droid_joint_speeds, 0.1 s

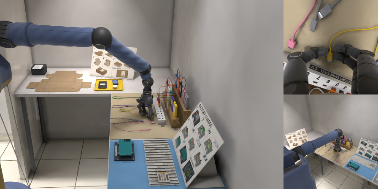R joints 51 97 -94 71 -49 19 32, 299 -1049 4, 2 2 -100, 79 62 3, 13, tips 0 -18 157, 15 17 159, -15 17 159. Torso joints 845. Base. Camera -1538 -1182 1012, 91 8 -42, 10 -99 3

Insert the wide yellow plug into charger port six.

[-0.01, -0.02, -0.01, -0.01, 0.01, 0.00, 0.01, 0.90, 0.000, 0.000, 0.000, 0.000, 0.000, 0.000, 0.000, 0.000, 0.000, 0.000, 0.000, 0.000, 0.00]
